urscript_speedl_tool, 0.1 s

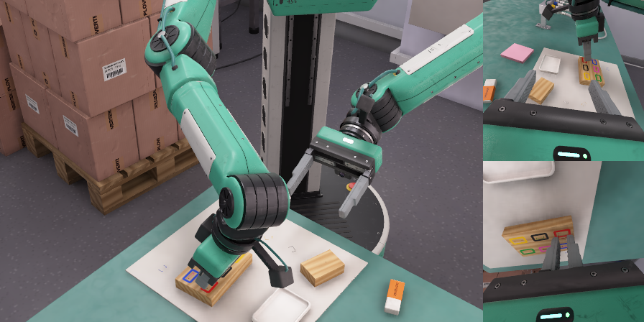R -54 709 645, -33 92 22, -56 -1 -83, 12. L 122 644 754, -54 34 -77, -82 0 58, 88. Camera 751, 0 60 80, 100 0 0

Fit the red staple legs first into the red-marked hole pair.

speedl(in_tool([0.012, -0.005, 0.007, 0.00, 0.00, 0.00]), a=5) # right
rq_move(232) # right
speedl(in_tool([0.000, 0.000, 0.000, 0.00, 0.00, 0.00]), a=5) # left
rq_move(52) # left
